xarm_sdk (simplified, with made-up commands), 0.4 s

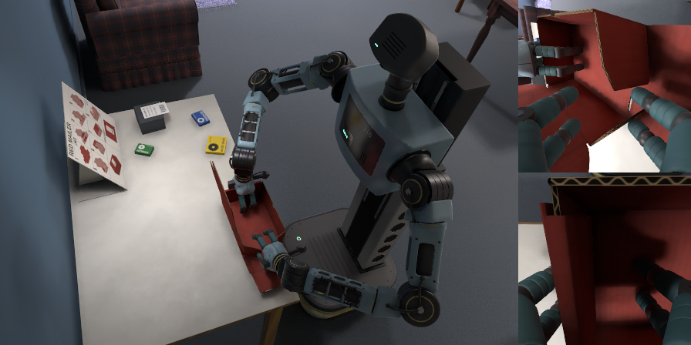R 404 -135 654, 0 1 -100, -2 100 1, 59, tips 19 -38 131, 19 37 131, -19 41 131, -19 -38 131. L 411 80 710, 8 -79 -60, -6 60 -80, 50, tips 18 33 131, 19 -33 131, -19 -33 131, -19 33 131. Base. Camera 679 622 1839, -25 -57 -79, -94 34 5
right.set_servo_cartesian([403.9, -135.1, 653.9, 179.2, 0.1, -178.9])
right.set_gripper_position(446)
right.move_thumb(18.7, -37.6, 131.0)
right.move_index(18.6, 37.2, 130.9)
right.move_middle(-18.6, 40.6, 131.1)
right.move_ring(-18.6, -37.8, 131.0)
left.set_servo_cartesian([410.6, 79.8, 710.2, -127.2, 0.0, -173.9])
left.set_gripper_position(377)
left.move_thumb(18.5, 32.8, 131.2)
left.move_index(18.6, -32.9, 131.4)
left.move_middle(-18.6, -33.0, 131.4)
left.move_ring(-18.6, 32.8, 130.9)
base.move(0.0, 0.0, 0.0)

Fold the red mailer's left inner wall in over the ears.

right.set_servo_cartesian([403.5, -135.4, 648.9, 180.1, 0.2, -179.0])
right.set_gripper_position(496)
right.move_thumb(18.7, -38.1, 130.8)
right.move_index(18.6, 44.3, 131.8)
right.move_middle(-18.6, 37.6, 131.1)
right.move_ring(-18.6, -38.4, 130.7)
left.set_servo_cartesian([427.7, 28.3, 709.2, -127.2, 0.1, -173.9])
left.set_gripper_position(380)
left.move_thumb(18.4, 33.0, 131.2)
left.move_index(18.6, -33.3, 131.5)
left.move_middle(-18.6, -33.3, 131.4)
left.move_ring(-18.6, 33.1, 130.9)
